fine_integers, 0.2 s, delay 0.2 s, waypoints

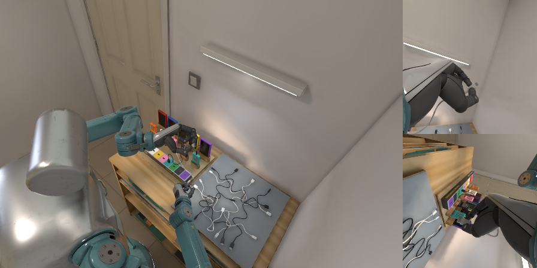R 466 -94 976, 85 11 -52, -14 99 0, 2, tips 15 36 124, 17 60 125, 7 45 63. L 433 -129 1323, 45 -85 -27, -84 -30 -46, 1, tips 18 -34 107, 19 -55 108, 6 -46 62. Base. Camera 128 -465 1843, 49 50 -71, 78 -62 9
46571,-9367,97597,-1460,21086,764,184,1477,3556,12373,1707,5991,12540,653,4489,6289,43334,-12887,132278,15887,-15979,16398,101,1845,-3415,10696,1867,-5476,10820,641,-4556,6225,0,0,0

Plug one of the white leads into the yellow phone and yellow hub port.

48380,-10311,101197,-2259,21384,1188,0,1822,5998,11314,2030,3578,11483,647,4438,6378,43273,-12866,132383,15856,-16002,16420,77,1954,-4613,9993,2052,-4598,10388,641,-4554,6235,-34,13,0
